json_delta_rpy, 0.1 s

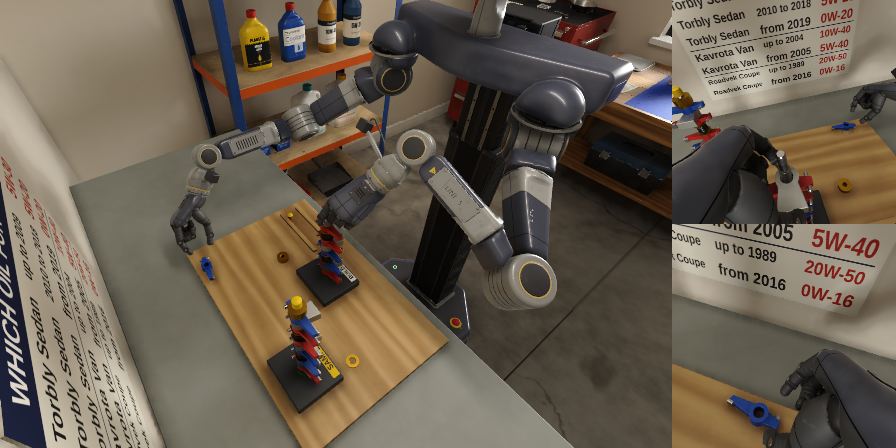R 691 -252 75, 0 47 -88, 100 0 0, 24, tips 15 19 124, 15 74 125, 6 43 74, -10 40 66, -22 40 59. L 448 10 251, 6 -46 -88, -99 -12 0, 30, tips 14 -16 124, 15 -76 125, 7 -45 63, -10 -42 56, -22 -42 51. Base. Camera 792 462 808, -43 -55 -72, -79 61 1

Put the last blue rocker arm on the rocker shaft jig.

{"right": {"position": {"x": 3.3, "y": 9.2, "z": -11.2}, "grip": 0.26}, "left": {"position": {"x": 0.1, "y": -0.6, "z": -0.6}, "grip": 0.15}}
